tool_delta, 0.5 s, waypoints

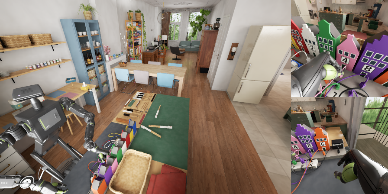R -573 963 408, 43 79 44, 72 -1 -69, 10, tips 15 29 124, 15 64 125, 6 43 74, -10 40 66, -22 39 59. L -353 1001 606, 24 77 -59, -93 1 -37, 0, tips 16 -43 125, 16 -52 126, 7 -44 66, -10 -41 59, -21 -40 53. Base. Camera 1077, -1 51 86, 100 2 0

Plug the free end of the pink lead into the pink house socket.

R500500500500500500501t500500500i500501500m500500500r500500500l501500499 L481503514500499500500t501475490i504523490m500499497r499498497l500499498 B500500500
